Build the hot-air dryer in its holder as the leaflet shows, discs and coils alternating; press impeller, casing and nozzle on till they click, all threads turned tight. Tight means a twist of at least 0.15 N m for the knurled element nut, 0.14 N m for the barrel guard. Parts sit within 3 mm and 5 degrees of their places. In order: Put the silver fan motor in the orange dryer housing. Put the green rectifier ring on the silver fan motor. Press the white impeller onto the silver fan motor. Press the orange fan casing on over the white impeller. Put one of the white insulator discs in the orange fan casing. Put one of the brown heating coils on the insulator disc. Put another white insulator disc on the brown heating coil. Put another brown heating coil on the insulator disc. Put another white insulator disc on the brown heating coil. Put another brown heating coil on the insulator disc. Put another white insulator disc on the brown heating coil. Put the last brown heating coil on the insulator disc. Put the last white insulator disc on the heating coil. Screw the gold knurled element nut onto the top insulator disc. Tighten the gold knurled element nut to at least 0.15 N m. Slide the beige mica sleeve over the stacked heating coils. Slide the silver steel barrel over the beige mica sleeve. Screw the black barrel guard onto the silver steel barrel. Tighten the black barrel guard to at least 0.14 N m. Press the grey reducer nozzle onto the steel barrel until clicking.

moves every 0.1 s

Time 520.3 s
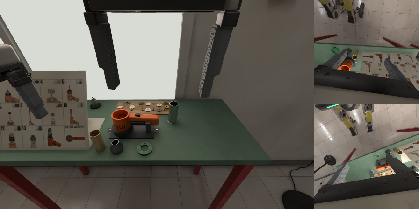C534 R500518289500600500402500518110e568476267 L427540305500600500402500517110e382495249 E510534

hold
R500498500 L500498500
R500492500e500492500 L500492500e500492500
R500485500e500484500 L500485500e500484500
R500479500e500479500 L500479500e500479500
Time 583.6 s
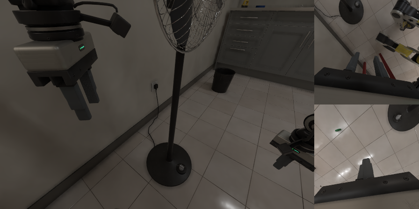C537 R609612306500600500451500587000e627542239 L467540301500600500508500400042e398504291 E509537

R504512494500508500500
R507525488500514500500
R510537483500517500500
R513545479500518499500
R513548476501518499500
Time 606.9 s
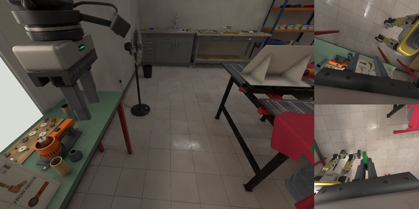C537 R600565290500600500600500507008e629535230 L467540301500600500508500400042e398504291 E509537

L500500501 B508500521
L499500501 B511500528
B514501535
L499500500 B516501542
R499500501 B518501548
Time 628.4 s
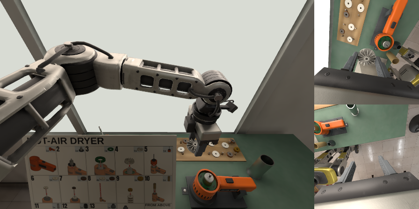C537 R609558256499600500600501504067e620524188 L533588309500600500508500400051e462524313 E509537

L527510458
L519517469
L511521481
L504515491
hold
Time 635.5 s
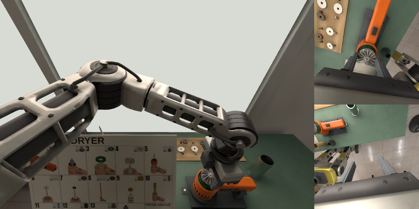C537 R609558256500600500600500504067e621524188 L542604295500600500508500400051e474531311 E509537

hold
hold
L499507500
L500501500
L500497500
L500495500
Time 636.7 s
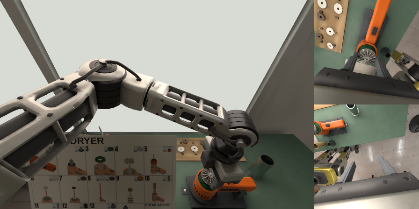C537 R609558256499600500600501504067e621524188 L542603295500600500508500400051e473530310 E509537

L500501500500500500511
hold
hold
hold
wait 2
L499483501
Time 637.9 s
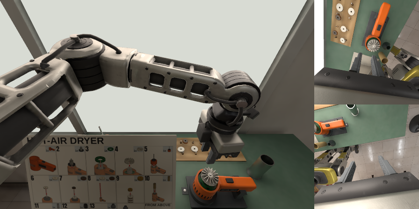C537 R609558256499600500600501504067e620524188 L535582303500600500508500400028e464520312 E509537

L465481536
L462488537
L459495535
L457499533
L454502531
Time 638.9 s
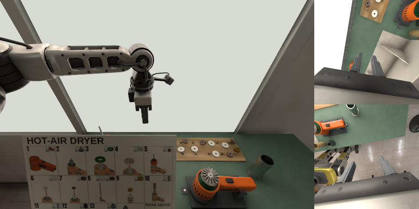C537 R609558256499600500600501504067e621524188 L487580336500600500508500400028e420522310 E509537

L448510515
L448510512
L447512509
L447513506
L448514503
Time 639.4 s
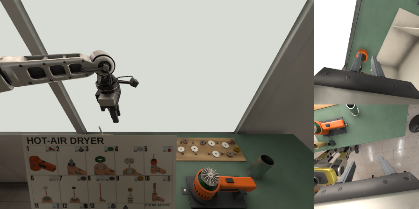C537 R609558256499600500600501504067e621524188 L458586342500600500508500400028e400526300 E509537

L451516502
L461518500
L473518500
L487511500
L496504500
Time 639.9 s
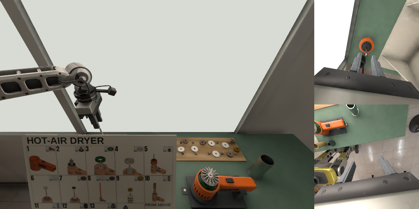C537 R609558256499600500600501504067e621524188 L440595343500600500508500400028e391530292 E509537

L500500500
hold
L500501500
L500508500
L501517500e502502502
L501526500
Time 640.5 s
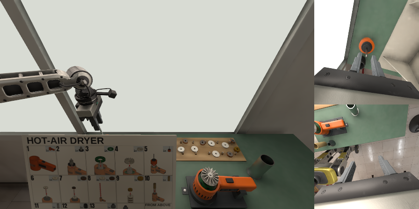C537 R609558256499600500600501504067e621524188 L440598343500600500508500400028e391530292 E509537

L500530500
L499532500
L500531500
L501523500
L500514500
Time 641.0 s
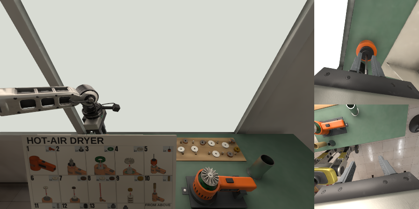C537 R609558256499600500600501504067e621524188 L440614343500600500508500400028e393536294 E509537

L500507500
L500504500
hold
hold
L500500500500500500472
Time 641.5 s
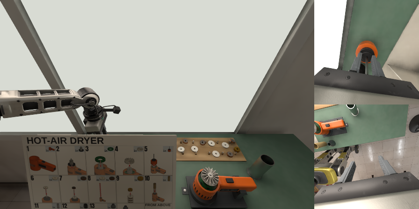C537 R609558256499600500600501504067e621524188 L440616343500600500508500400028e393537294 E509537

hold
hold
hold
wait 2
L503484500
L508467500
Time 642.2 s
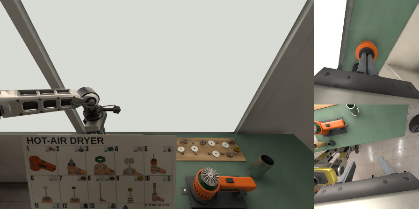C537 R609558256499600500600501504067e621524188 L441614343500600500508500400005e393536294 E509537

L519458500
L529457500e511482510
L537460500
L542465499
L545469497
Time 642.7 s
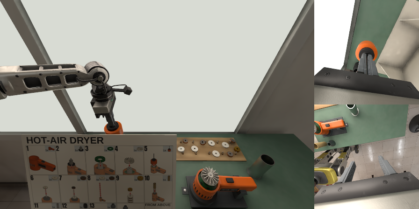C537 R609558256499600500600501504067e621524188 L457592343500600500508500400005e400527300 E509537

L546471495
L547473493
L547474491
L547476488
L548477485e534484512
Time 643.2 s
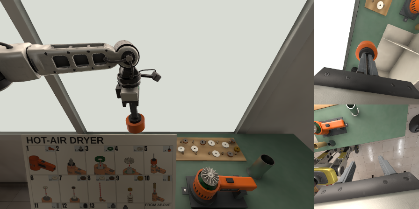C537 R609558256500600500600501504067e621524188 L483577338500600500508500400005e417521309 E509537

L547478483
L547479481
L546481478
L545482475
L544483472
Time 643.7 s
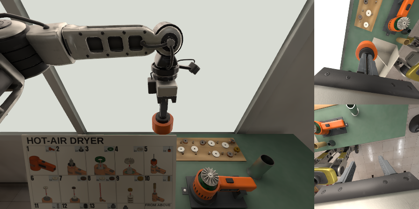C537 R609558256500600500600501504067e621524188 L508566326500600500508500400005e437514313 E509537

L543486470
L542489468
L541493465
L539500463
L536508463e537496492
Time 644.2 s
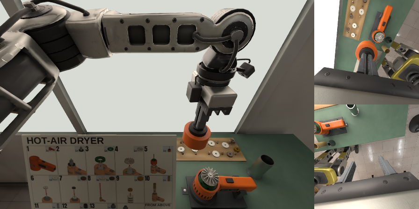C537 R609558256500600500600501504067e621524188 L531562308500600500508500400005e459509311 E509537

L531521466
L524532472
L514535482
L506530492
L502517497
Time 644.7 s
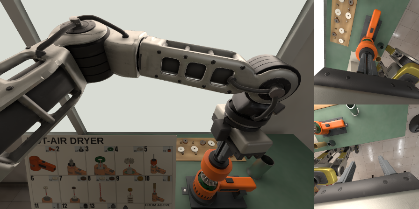C537 R609558256499600500600501504067e620524188 L542577295500600500508500400005e471515309 E509537

L500505499
hold
hold
L500507500
L500515500
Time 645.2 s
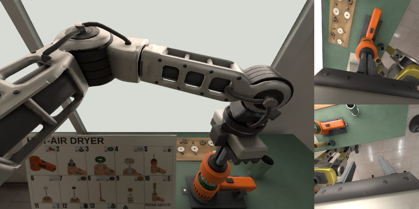C537 R609558256499600500600501504067e621524188 L542580295500600500508500400005e471516309 E509537

L500516500
L500514500
L500515500
L500517499
L500515500
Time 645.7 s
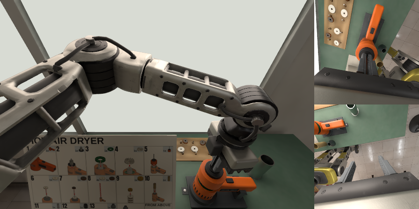C537 R609558256499600500600501504067e621524188 L542589295500600500508500400005e472520310 E509537

L500511500
L500507500
L499505500
L500504500
L500504500
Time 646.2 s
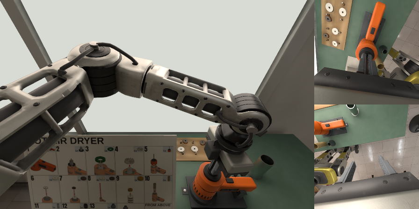C537 R609558256499600500600501504067e621524188 L542593295500600500508500400005e473523310 E509537

hold
hold
hold
L500505501
L500509501
L500512500
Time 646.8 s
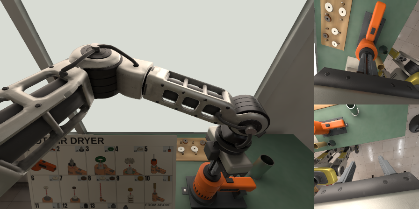C537 R609558256499600500600501504067e621524188 L542594295500600500508500400005e473523310 E509537

L500514500
L500514500
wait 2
L500507501
L500501500
L500498500
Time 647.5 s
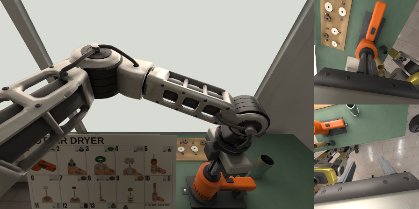C537 R609558256499600500600501504067e621524188 L542594295500600500508500400005e473523310 E509537

L500496500
L500495500
hold
hold
hold
L500501500
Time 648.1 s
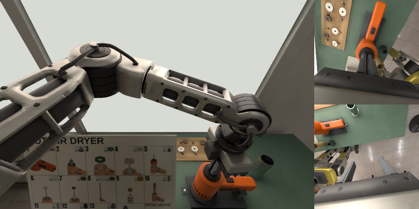C537 R609558256499600500600501504067e621524188 L542593295500600500508500400005e473523310 E509537

L500503500
hold
L500500500500500500523
hold
hold
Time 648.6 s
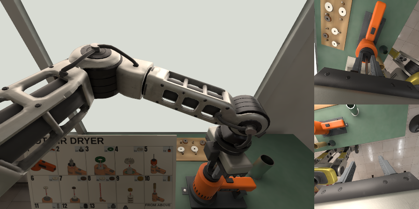C537 R609558256499600500600501504067e621524188 L542594295500600500508500400028e473523310 E509537

hold
hold
hold
R493502513500494500496 L496485499
R485505526500489500500 L490470498
R480515535500488500496 L480464498
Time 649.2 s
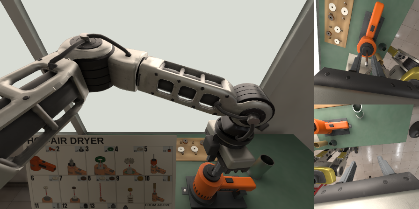C537 R605560263500600500599501515059e624525195 L538585294500600500508500400028e470520310 E509537

R478525539500488500500 L469464496
R477530539500487500496 L461467495
R478531539500487500500 L457472496
R478532539501488500496 L454477499
R479532538501488500500 L452480501
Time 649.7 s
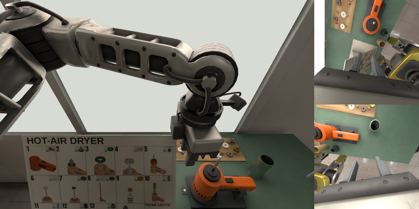C537 R593577285499600499593501537051e629535222 L516570293500600500508500400028e449510312 E509537

R479533537501487500496 L451482504
R479533537501487500500 L450484507e447494491
R479534538500487499496 L451486511
R479534538500488499500 L451488514
R479534537501488500496 L452489518
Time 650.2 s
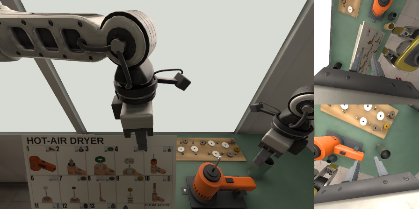C537 R581595305500600499581501558039e624548246 L489561299500600500508500400028e420508307 E509537

R480535536501487500500 L454489521
R481535536501487500500 L455490524
R481536536501487500500 L456491528
R482537534501488500500 L458493531e470507479
R484538531501488500500 L461494533
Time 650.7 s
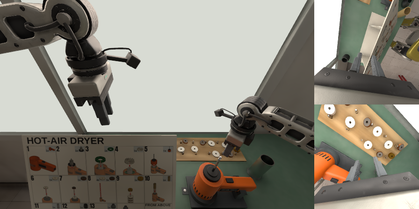C537 R571615325500600499565501576039e611558263 L466556314500600500508500400028e398514296 E509537

R488534524501487500500 L463496535
R492527516501488500500 L466500535
R497515508501493500500 L473505529
R500505503 L482509520
L492508510
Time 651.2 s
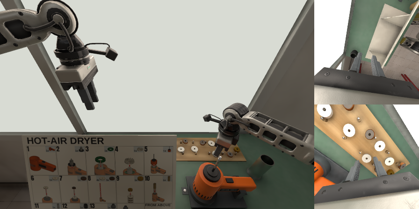C537 R568625331500600500554500584039e604563269 L451558329500600499508499400028e392518291 E509537

R501500500500500500500 L498503504
hold
hold
hold
hold
R500511499
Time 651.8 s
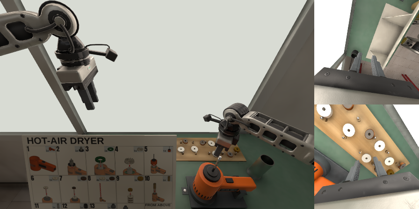C537 R568625331500600500554500584039e604563269 L451558329500600500508500400028e392519291 E509537

R501521499
R500518500
R500507501
R500502500
hold
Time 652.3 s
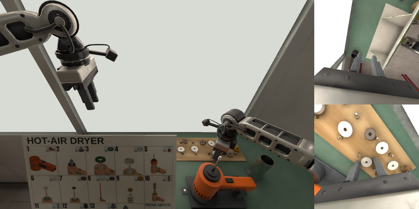C537 R568632331500600500554500584039e603565269 L451558329500600500508500400028e392519291 E509537

R501500500500500500496
R500500500
R500500500500500500496
hold
R500500500500500500496
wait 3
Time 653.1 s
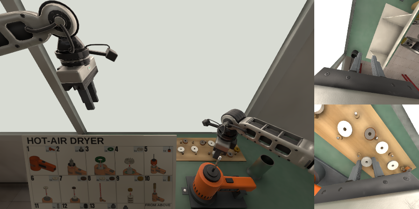C537 R568632330500600500554500584030e603565269 L451558329500600500508500400028e392519291 E509537

R499483499500500500496
R498466497
R495454494500501500500
R493451489
R489450485499501500500
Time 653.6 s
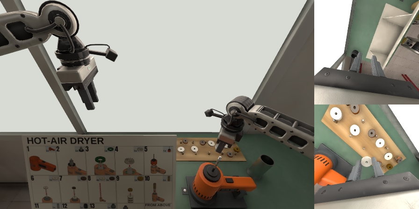C537 R566614328500600500554500584030e607559268 L451558329500600500508500400028e392519291 E509537

R487451482499502500500
R484453478
R483455476500502500500e505480503
R481457474e506471504
R479458472499502500500e504465506
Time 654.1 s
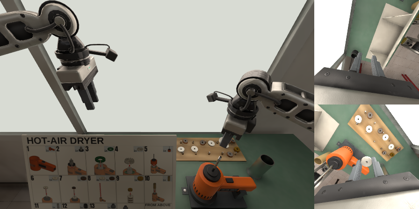C537 R557588316500600501557499582030e610547269 L451558329500600500508500400028e392519291 E509537

R479459471e502461506
R478461469499502501500e501459504
R476465467499502501500e497466505 Le500500500
R475473467e494471506
R481493474499501500500e494484505
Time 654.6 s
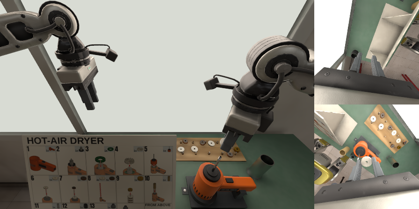C537 R545569299500600500559500580030e610528272 L451558329500600500508500400028e392519291 E509537

R488510484499502500500e497497503
R494512492
hold
hold
hold
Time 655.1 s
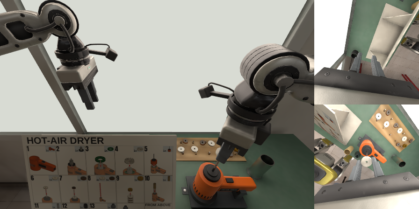C537 R541572294500600499561500579030e609528273 L451558329500600500508500400028e392519291 E509537

R500504501500500500490
R500508501
R500508501
R500506500
R500506500
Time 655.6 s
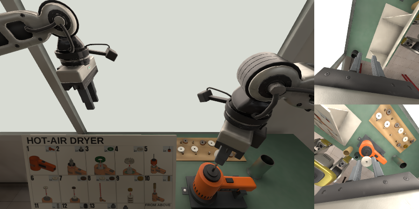C537 R541575295500600499561500579030e609529273 L451558329500600500508500400028e392519291 E509537

R500507500
R500505500
hold
hold
R500508500
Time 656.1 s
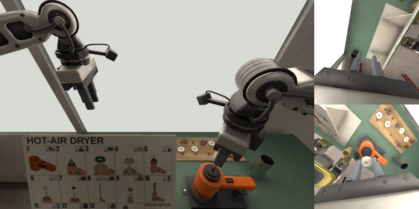C537 R541577295500600499561500579030e609530273 L451558329500600500508500400028e392519291 E509537

R500517500
R500521500
R500521500
R500521500
R500520500
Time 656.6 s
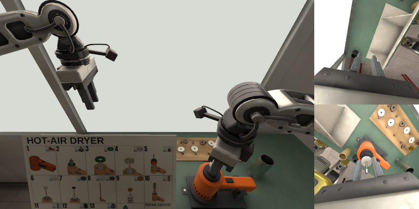C537 R541588295500600499561501579030e610536272 L451558329500600500508500400028e392519291 E509537

R500517500
R500514500
R500510500
R500506500
hold
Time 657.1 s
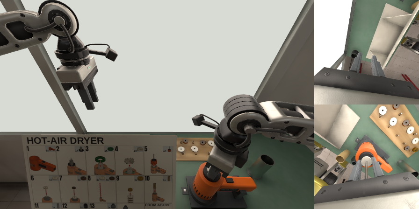C537 R542594295500600499561500579030e610539272 L451558329500600500508500400028e392519291 E509537

hold
R500501500500500500510
hold
hold
hold
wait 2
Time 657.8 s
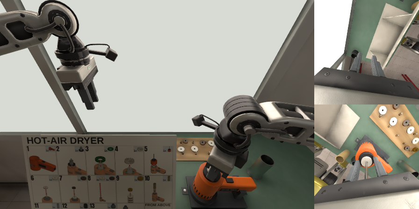C537 R542594295500600499561500579040e610540272 L451558329500600500508500400028e392519291 E509537

R508491499
R518485499500500500494
R532493499
R542505501500499500500
R546514505500498500500
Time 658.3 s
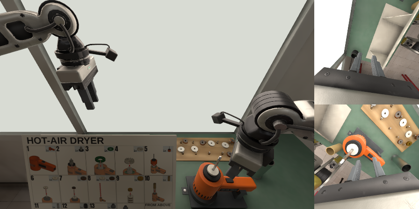C537 R557592295500600500560500580034e618538261 L451558329500600500508500400028e392519291 E509537

R544519511500498500500
R540522517e510501479
R535523522500499500500
R530524528500498500500
R526525533
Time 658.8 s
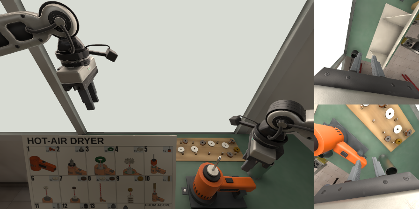C537 R577605306500600499557501582034e623540252 L451559329500600500508500400028e392519291 E509537

R520526537501498499500
R514526539
R509526539500498500500
R505526537
R502525528501498500500
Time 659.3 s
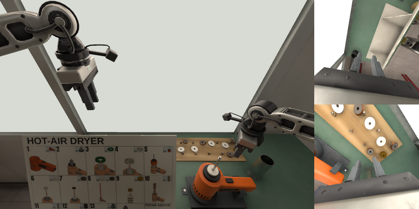C537 R583620326500600499555501584034e615547263 L451559329500600500508500400028e392519291 E509537

R500521518
R499512508
R499504503
hold
hold
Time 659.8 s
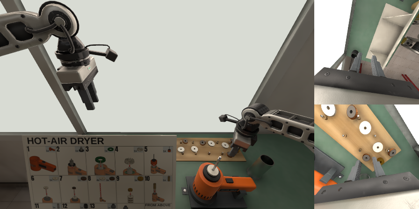C537 R583624330500600500554500584034e612549267 L451559329500600500508500400028e392519291 E509537

R499512500
R500523500
R500519500
R500508500
R500502500
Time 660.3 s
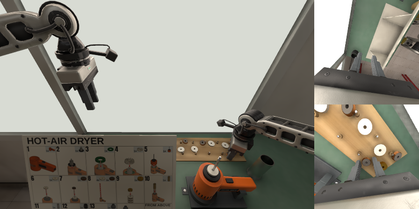C537 R583632329500600500554500584034e610553267 L451559329500600500508500400028e392519291 E509537

hold
R500500500500500500496
hold
R500500500500500500496
R500500500500500500496
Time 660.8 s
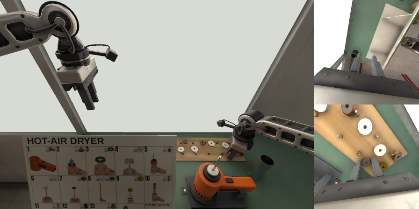C537 R583632329500600500554500584026e610553267 L451559329500600500508500400028e392519291 E509537

R500500500500500500496
R500500500500500500496
hold
R500500500500500500496
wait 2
R497486498
R494471495
R488462490
